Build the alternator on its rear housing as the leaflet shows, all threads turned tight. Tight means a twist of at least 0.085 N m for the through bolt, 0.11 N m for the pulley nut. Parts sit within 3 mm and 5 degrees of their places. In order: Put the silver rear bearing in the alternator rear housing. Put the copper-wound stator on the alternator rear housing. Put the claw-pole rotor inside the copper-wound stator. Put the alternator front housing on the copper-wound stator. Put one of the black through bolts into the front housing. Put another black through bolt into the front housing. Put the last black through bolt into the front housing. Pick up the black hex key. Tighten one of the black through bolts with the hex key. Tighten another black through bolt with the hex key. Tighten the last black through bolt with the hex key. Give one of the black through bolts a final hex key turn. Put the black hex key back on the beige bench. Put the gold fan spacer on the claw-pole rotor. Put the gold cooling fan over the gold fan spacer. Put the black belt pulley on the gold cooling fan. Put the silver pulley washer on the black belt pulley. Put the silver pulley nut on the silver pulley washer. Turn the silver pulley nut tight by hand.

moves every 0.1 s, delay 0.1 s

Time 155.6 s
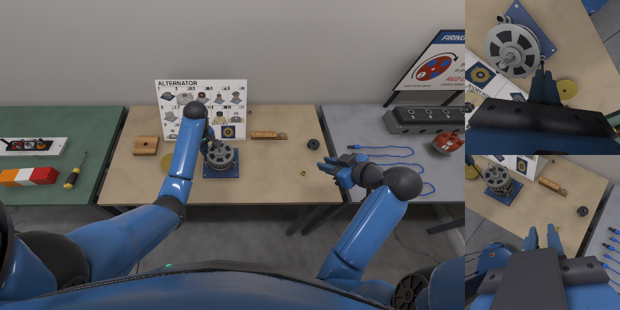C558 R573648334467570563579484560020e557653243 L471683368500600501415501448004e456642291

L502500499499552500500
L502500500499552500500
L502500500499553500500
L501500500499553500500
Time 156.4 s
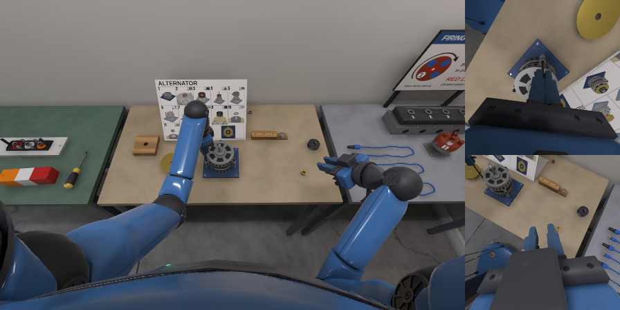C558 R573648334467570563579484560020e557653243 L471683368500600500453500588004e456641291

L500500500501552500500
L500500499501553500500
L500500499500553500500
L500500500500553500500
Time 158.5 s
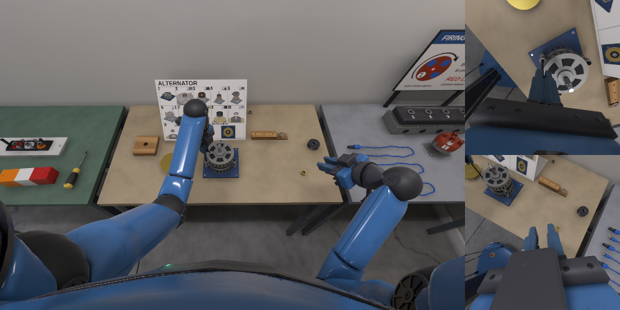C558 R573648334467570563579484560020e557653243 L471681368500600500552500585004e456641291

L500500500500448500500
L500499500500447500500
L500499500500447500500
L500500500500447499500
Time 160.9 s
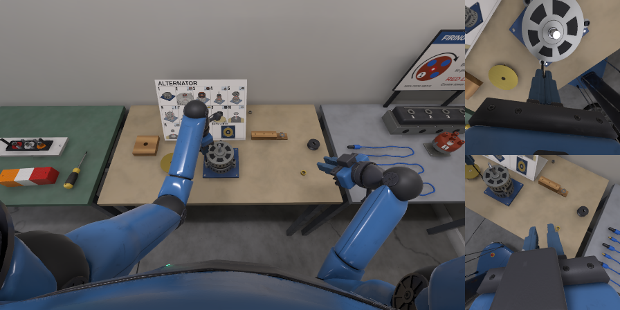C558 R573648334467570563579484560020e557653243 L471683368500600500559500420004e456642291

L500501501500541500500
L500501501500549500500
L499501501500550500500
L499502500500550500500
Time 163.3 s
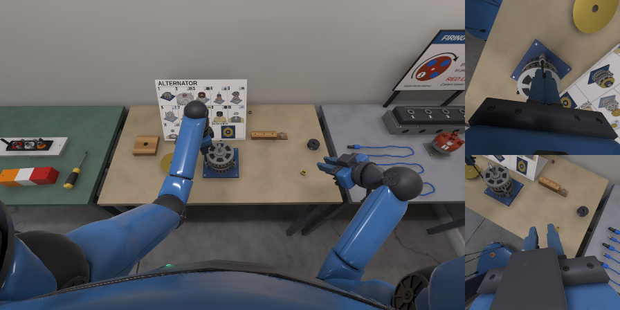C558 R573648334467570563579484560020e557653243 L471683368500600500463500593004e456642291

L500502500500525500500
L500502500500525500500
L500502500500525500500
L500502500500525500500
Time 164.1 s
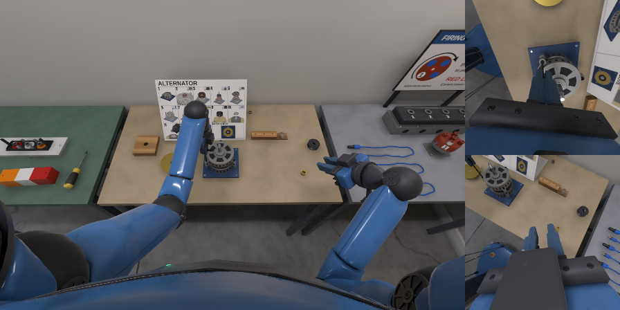C558 R573648334467570563579484560020e557653243 L471683368500600500533500594004e456642291

L500501500500523500500
L500501500500514500500
hold
hold
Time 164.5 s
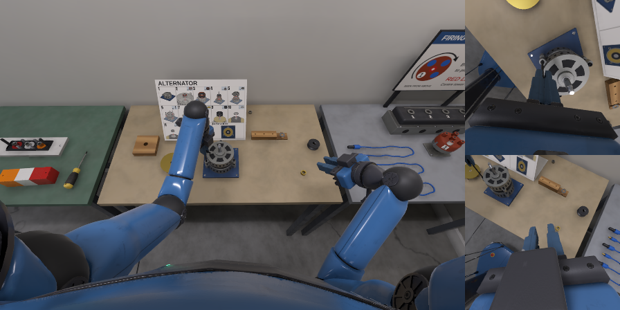C558 R573648334467570563579484560020e557653243 L471683368500600500562500578004e456642291

L500501500500511500500
L500501500500522500500
L500501500500525500500
L500501500500526500500
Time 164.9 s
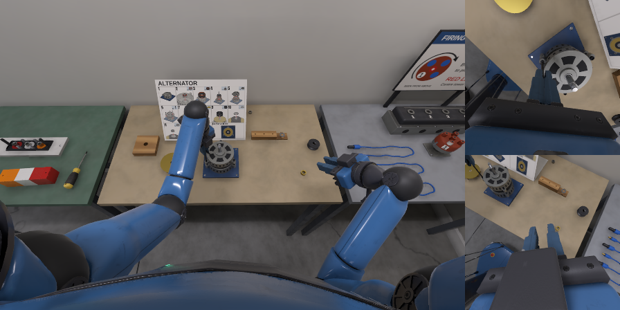C558 R573648334467570563579484560020e557653243 L471683368500600500577500563004e456641291

L500501500500526500500
L500501500500524500500
L500501500500515500500
hold
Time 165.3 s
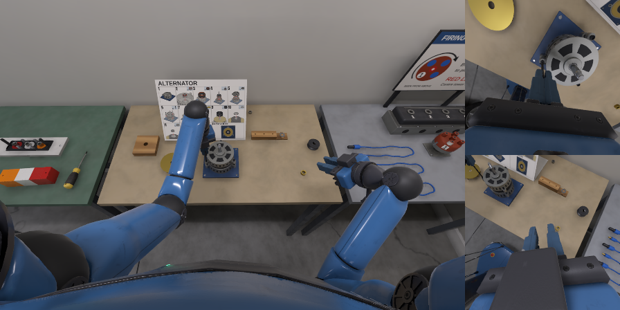C558 R573648334467570563579484560020e557653243 L471683368500600500594500534004e456641291

hold
L499501500501506499500
L499501500501513499500
L500501500500515500500
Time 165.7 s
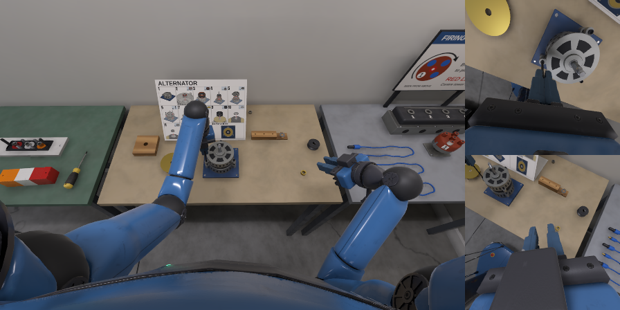C558 R573648334467570563579484560020e557653243 L471683368501600500597499523004e456642291

L500501500500514501500
L500501500500508500500
hold
L500501500500500500500
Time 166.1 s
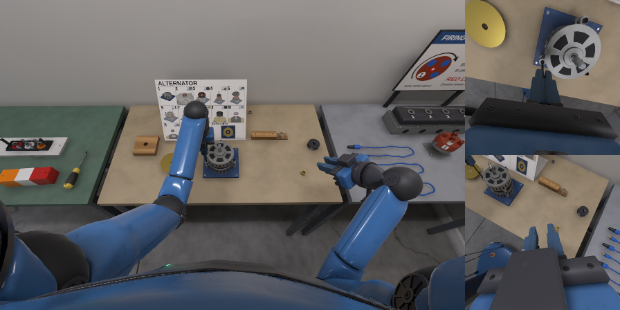C558 R573648334467570563579484560020e557653243 L471683368500600500600500507004e456642291

hold
hold
L500497500
L500494500500496500500
L500495500500477500500
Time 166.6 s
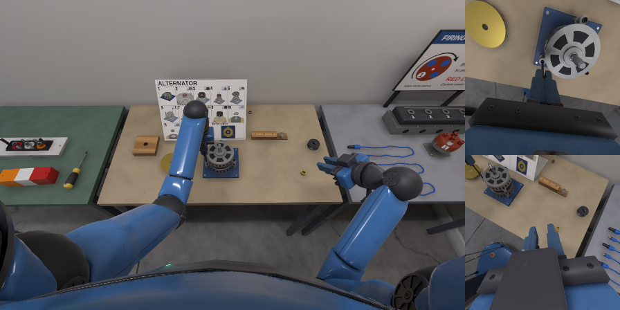C558 R573648334467570563579484560020e557653243 L471682368500600500600500509004e456641291

L500497500500457500500
L500499500500449500500
L500500500500448500500
L500500500500448500500
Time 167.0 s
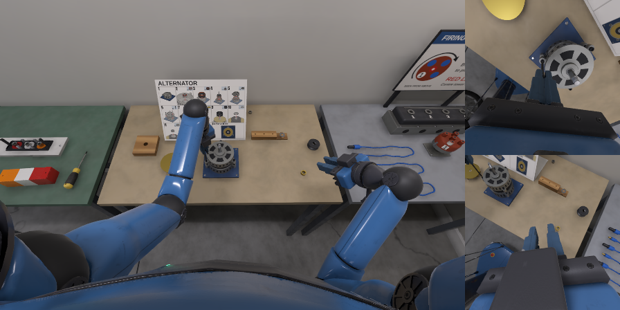C558 R573648334467570563579484560020e557653243 L471681368500600500576500566004e456641291

L500499500500447500500
L500499499500447500500
L500500499500448499500
L500500500500448499500
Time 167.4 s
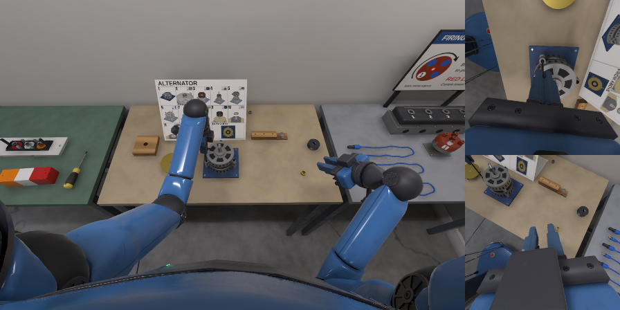C558 R573648334467570563579484560020e557653243 L471681368500600500495500600004e456642291

L500499500500447500500
L500499500499447500500
L500500500499447500500
L500500500500447500500
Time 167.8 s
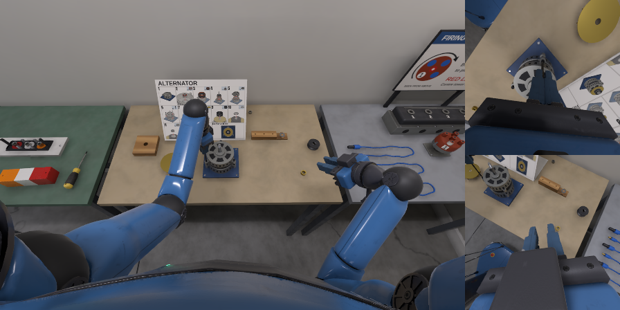C558 R573648334467570563579484560020e557653243 L471681368500600500423500564004e456641292

L500500500500448500500
L500500499500448500500
L500499499500447500500
L500500500500447499500
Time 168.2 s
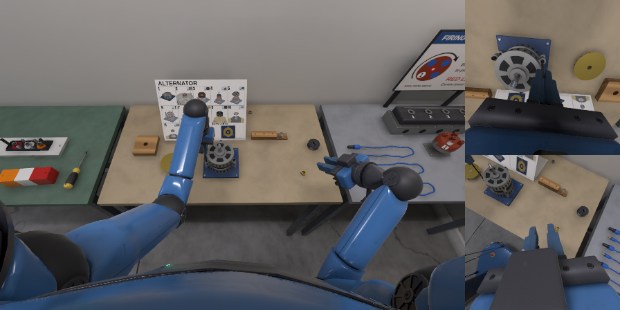C558 R573648334467570563579484560020e557653243 L471681368500600500400500499004e456641291

L500500500500447499500
L500500500500447500500
L500499500500447500500
L500499500500447500500
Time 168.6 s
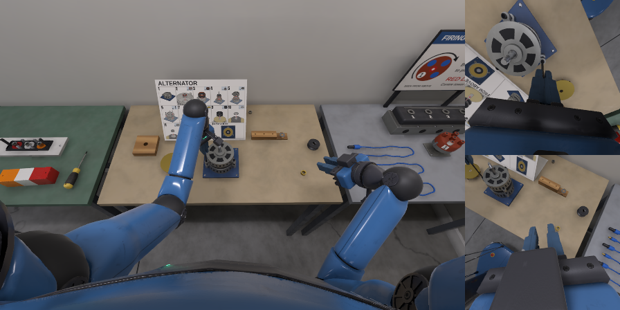C558 R573648334467570563579484560020e557653243 L471681368500600500432500426004e456641291

L500500500500448500500
L500500500500448500500
L500500500500447500500
L500499500500447500500
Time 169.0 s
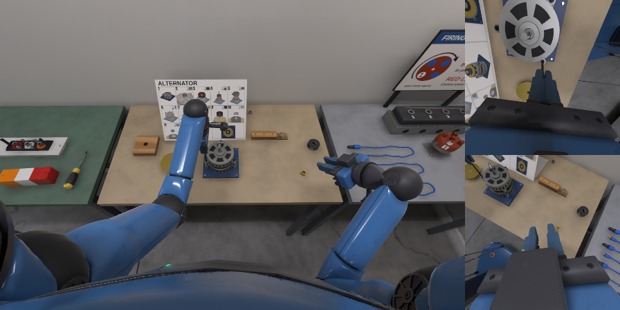C558 R573648334467570563579484560020e557653243 L471681368500600500507500400004e456641291

L500500500500451500500
L500502500500470500500
L500503499500490500500
L500504499
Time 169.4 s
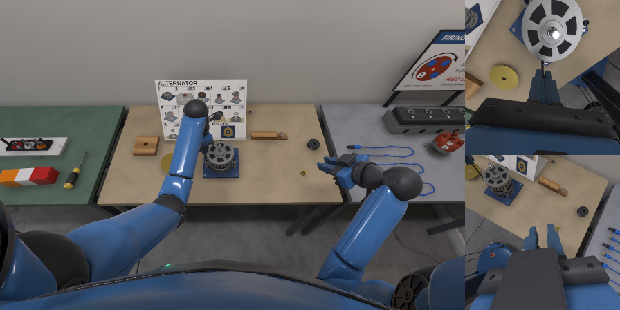C558 R573648334467570563579484560020e557653243 L471682368500600500560500420004e456641291

L500504500500501500500
L500503500500508500500
L500501501500515500500
L500501501500511499500
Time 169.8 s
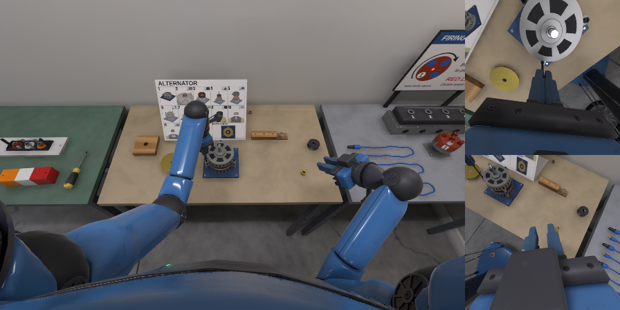C558 R573648334467570563579484560020e557653243 L471683368500600500550500414004e456641292

hold
L500501501501501500500
hold
hold
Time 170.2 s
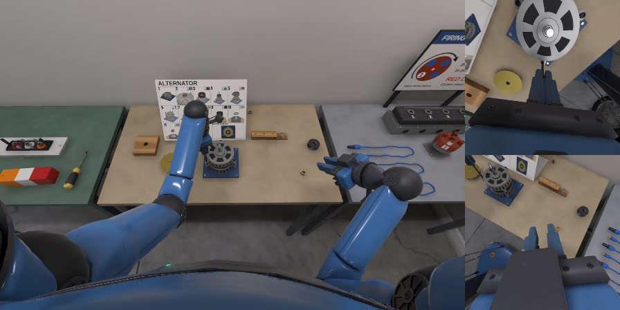C558 R573648334467570563579484560020e557653243 L471683368500600500547500412004e456641292

L500501501500511500500
L499501501500522500500
L499501500501526500500
L499500499501526500500
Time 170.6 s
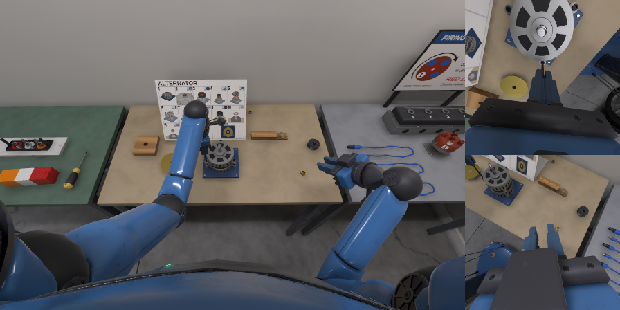C558 R573648334467570563579484560020e557653243 L471683368500600500527500404004e456641292

L500500499501526500500
L500500499500524500500
L500500499500515500500
hold
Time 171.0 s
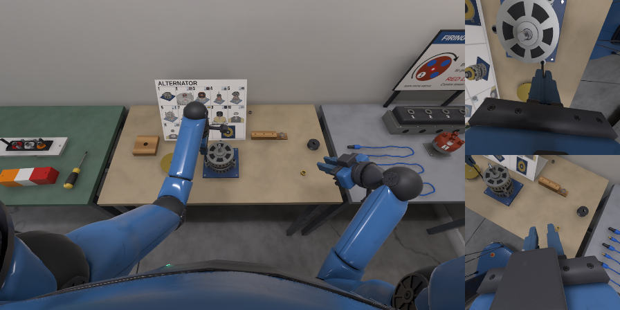C558 R573648334467570563579484560020e557653243 L471683368500600501491501400004e456642291

hold
L501500499499511500500
L501500499499522500500
L502500499500526500500
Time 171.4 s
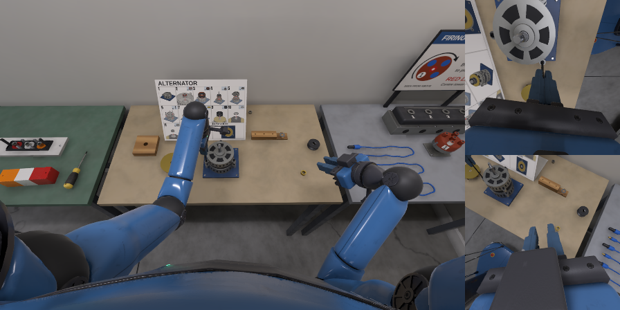C558 R573648334467570563579484560020e557653243 L471683368500600501478501402004e456642290

L502500499500527500500
L502500500499527500500
L501500501499525499500
L501500500499516499500
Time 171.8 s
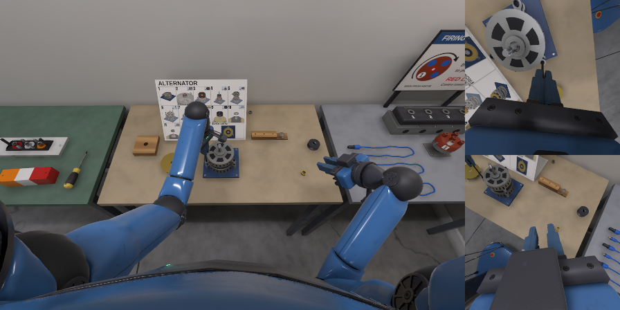C558 R573648334467570563579484560020e557653243 L471683368500600501443500418004e456642291

hold
hold
L501500500500492499500
L501499500500485499500
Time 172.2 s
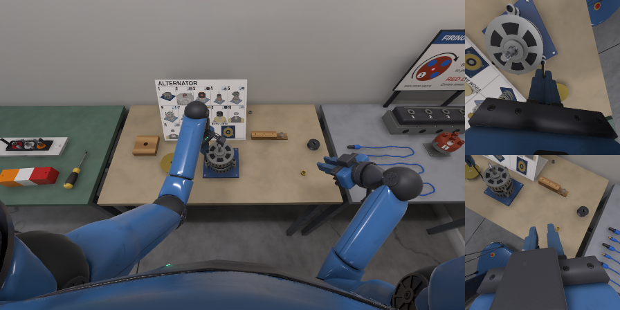C558 R573648334467570563579484560020e557653243 L471683368500600500437500422004e456642291

L501494500500489500500
L501488500
L500486500
L499488500500497500500
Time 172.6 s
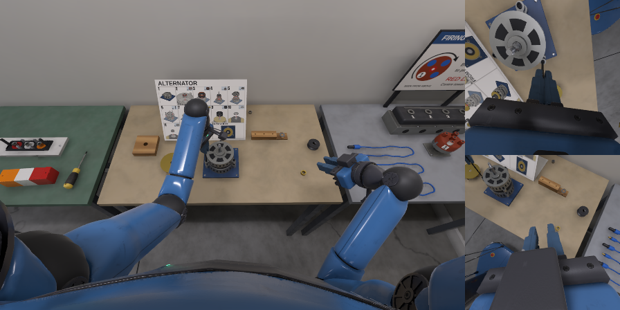C558 R573648334467570563579484560020e557653243 L471679368500600500448500415004e456641292

L499492500500482500500
L500497500500466500500
L500499500500459500500
L500500500500459500500
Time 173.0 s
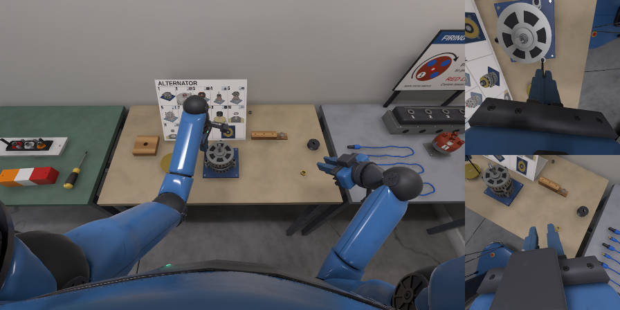C558 R573648334467570563579484560020e557653243 L471678368500600500481500402004e456641292

L500500500500459500500
L500500500500458500500
L500500500500458500500
L502499499500461500500
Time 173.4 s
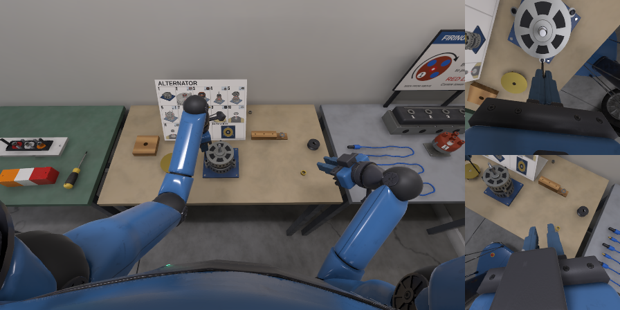C558 R573648334467570563579484560020e557653243 L471678368500600500544500410004e456641293

L512499499501475500500
L525500499501490500500
L537500499500495500500
L545499498500494499500
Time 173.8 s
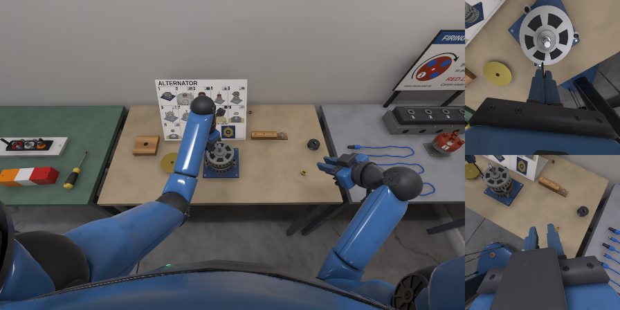C558 R573648334467570563579484560020e557653243 L479678368500600501570500428004e459640293

L546499498500494499500
L541499499500495500500
L528500499500497500500
L515500499
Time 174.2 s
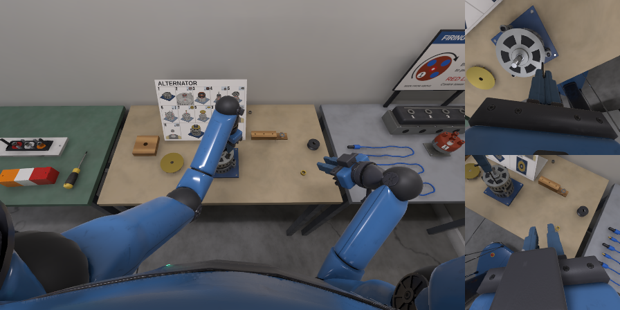C558 R573648334467570563579484560020e557653243 L498677367500600500575500434004e467637295

L506500499
L502499500
L500499500500499500500
hold
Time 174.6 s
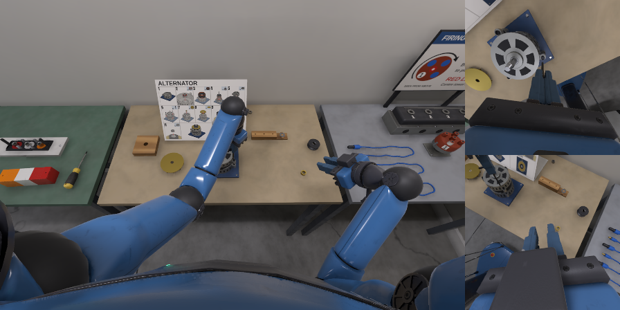C558 R573648334467570563579484560020e557653243 L501677367500600500576500435004e469636295

hold
L501501501
L502503503
L503504503
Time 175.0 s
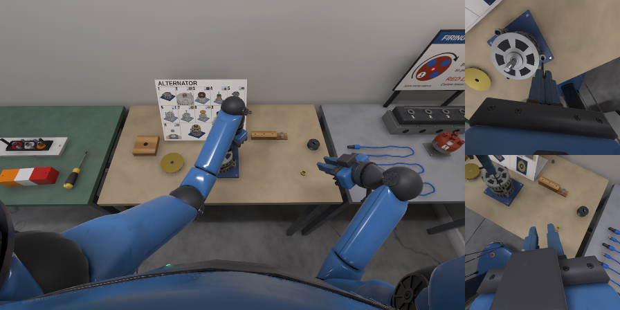C558 R573648334467570563579484560020e557653243 L501678368500600500576500435004e469636296

L502504502
L501503501
L500503501
L500504500499500500500
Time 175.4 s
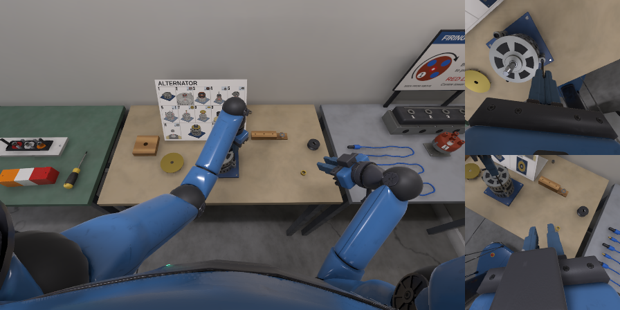C558 R573648334467570563579484560020e557653243 L502680368500600500576500435004e469636296

L500505500
L500505500
L500505500500504500500
L500503500500521500500
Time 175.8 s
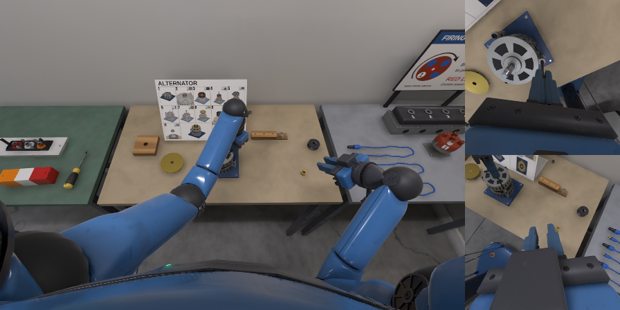C558 R573648334467570563579484560020e557653243 L502682368500600499575500434004e470635297

L500501500501540499500
L500501501501548499500
L499501501500550500500
L499501500500550500500
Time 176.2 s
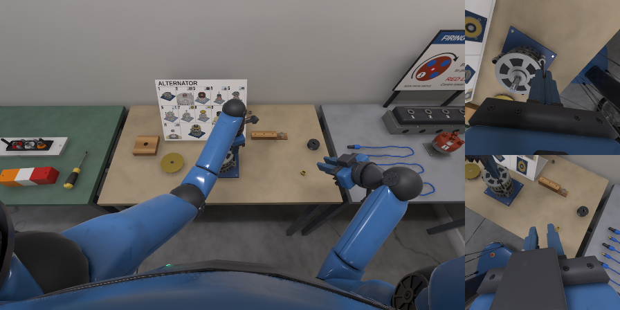C558 R573648334467570563579484560020e557653243 L502682369500600499517499401004e469635297

L499501499501550500500
L499502499501550500500
L499502499500550500500
L500502499500550500500
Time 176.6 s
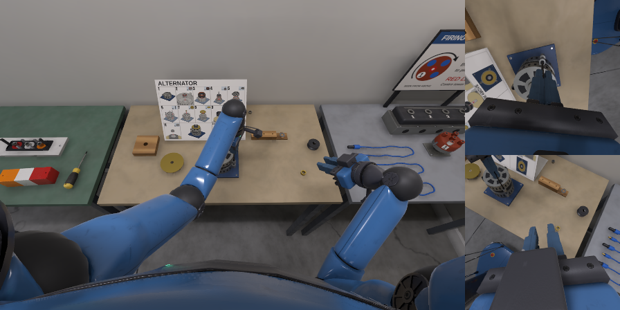C558 R573648334467570563579484560020e557653243 L502682368501600500452500412004e469636296

L501502498500550501500
L501502499500550501500
L501502499499550500500
L501502500499550499500
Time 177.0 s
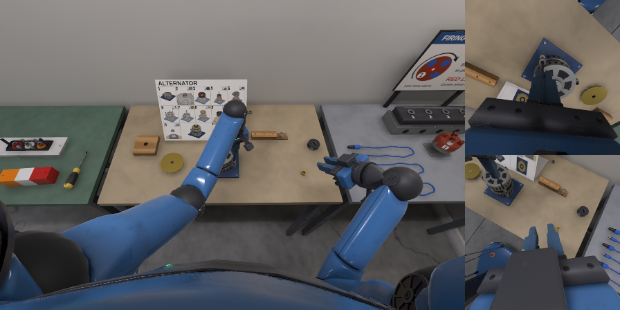C558 R573648334467570563579484560020e557653243 L502682368500600500404500471004e470636296

L502502500500550499500
L501502501500549499500
L501502501500550499500
L500502501500550499500
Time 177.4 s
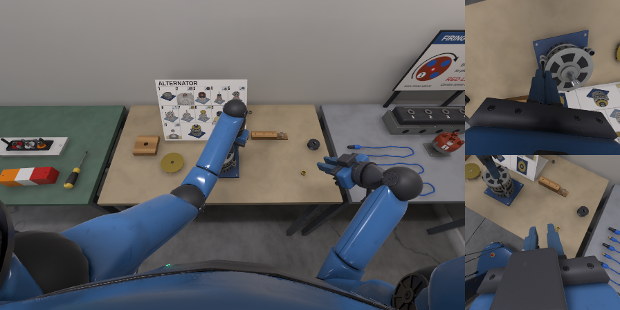C558 R573648334467570563579484560020e557653243 L502682368500600500410500545004e470636297

L500502501500550499500
L500502500500550499500
L500502500501550500500
L500501500501550500500
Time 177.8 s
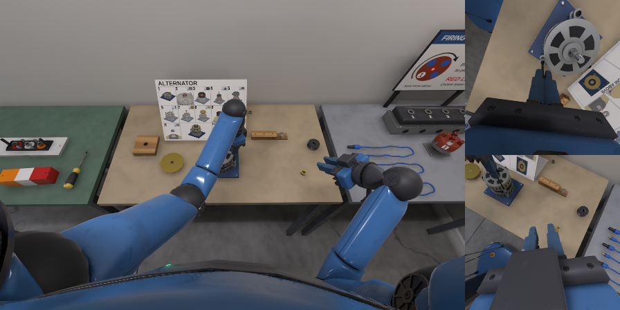C558 R573648334467570563579484560020e557653243 L502683368500600500476500597004e469636296

L500500500500549499500
L500499500500549499500
L501499500500550500500
L501499500500550500500
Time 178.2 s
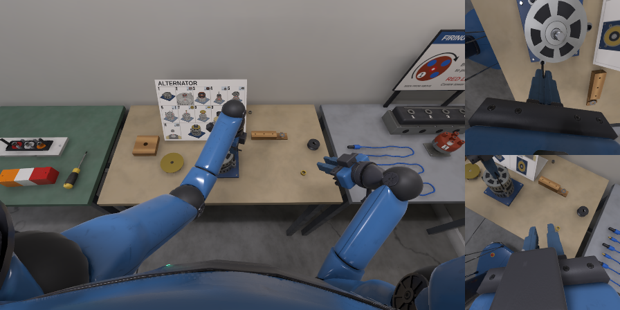C558 R573648334467570563579484560020e557653243 L502683368500600500550500587004e469636296

L501499500500549500500
L500499500500549499500
L500499500500550499500
L500499500501550499500
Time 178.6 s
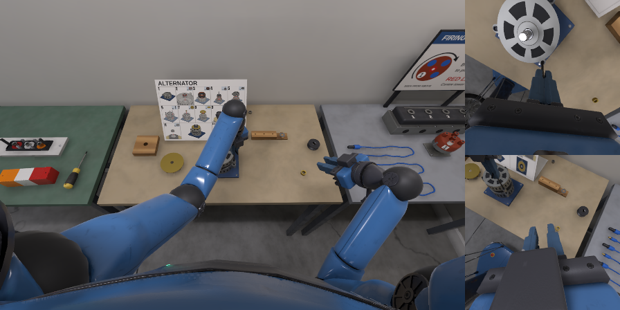C558 R573648334467570563579484560020e557653243 L502683368500600499593500537004e469636296

L501499500501546500500
L501499500500528500500
hold
hold
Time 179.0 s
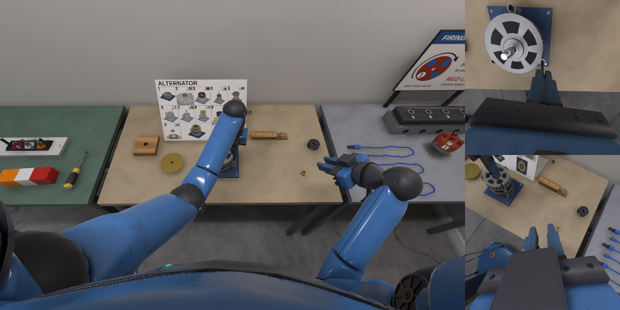C558 R573648334467570563579484560020e557653243 L502683368500600499599500484004e469636296

hold
L500495500
L500492499501497500500
L500495499500478500500
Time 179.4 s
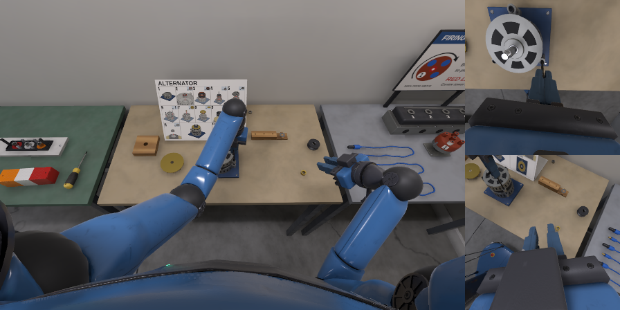C558 R573648334467570563579484560020e557653243 L502681368500600500599500486004e469636296

L500499499500458500500
L499499500500449500500
L499500500500448500500
L500500500500448500500
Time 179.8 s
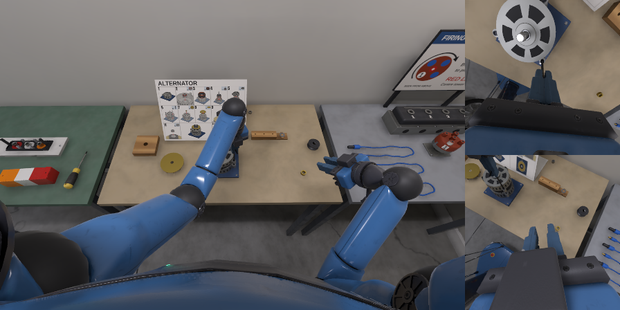C558 R573648334467570563579484560020e557653243 L502681368500600500589500546004e469636296

L500500499500447500500
L500500499499447500500
L500499499499447500500
L500499500500447500500
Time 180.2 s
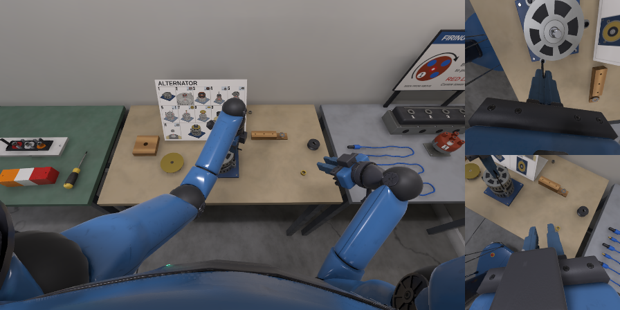C558 R573648334467570563579484560020e557653243 L502681368500600500527500596004e469636296

L500500500500448500500
L500500499500448500500
L500499499500447500500
L500500499500447500500
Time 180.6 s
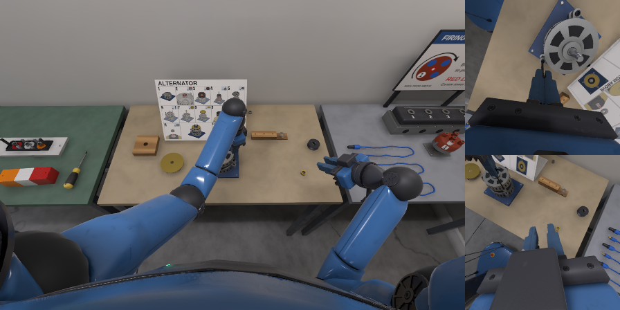C558 R573648334467570563579484560020e557653243 L502681368500600500449500586004e469636296

L500500500499447500500
L501500500499447500500
L501499500500448500500
L500499500500448500500
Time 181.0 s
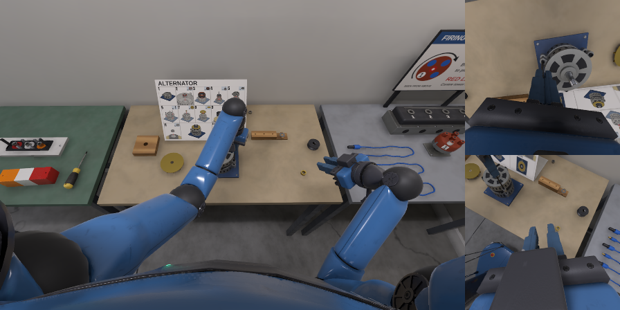C558 R573648334467570563579484560020e557653243 L502681368500600499402500522004e469636296

L500500500500447500500
L500500500500447500500
L500499500500447500500
L500499500500447500500
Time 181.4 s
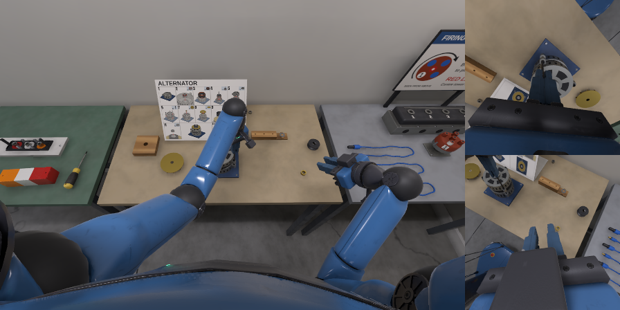C558 R573648334467570563579484560020e557653243 L502681368500600500423500436004e469636296

L500500500500448500500
L500500500500448500500
L500500500500447500500
L500499500500447500500
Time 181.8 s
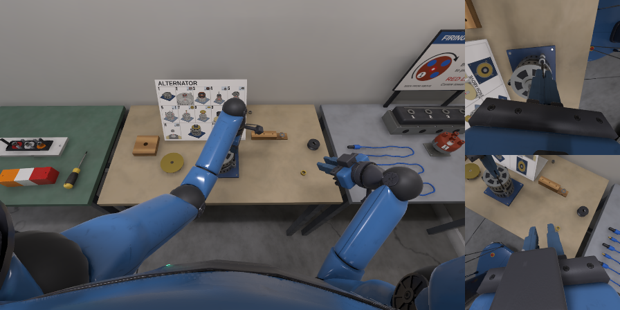C558 R573648334467570563579484560020e557653243 L502681368500600500484500401004e469636296

L500500500500451500500
L500502500500470500500
L500503500500490500500
L500504500
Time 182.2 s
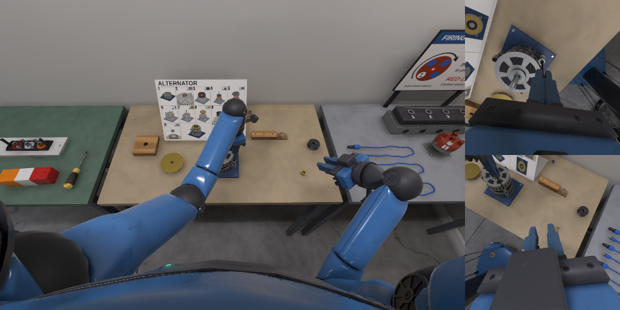C558 R573648334467570563579484560020e557653243 L502681368500600500540500408004e469636296

L500504500500504500500
L500503500500523500500
L500502501500543500500
L500501501500551500500
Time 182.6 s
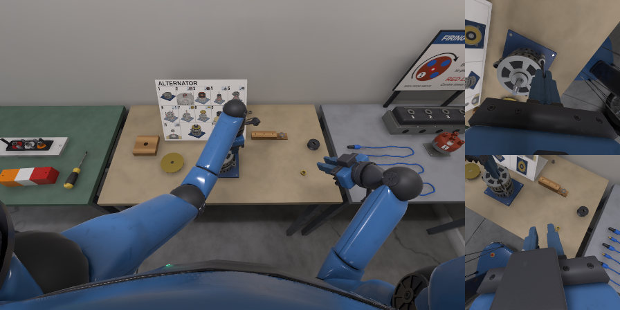C558 R573648334467570563579484560020e557653243 L502682368500600500517500401004e470636297

L500501501500553500500
L499502500500553499500
L499502499500553499500
L499502498501554500500
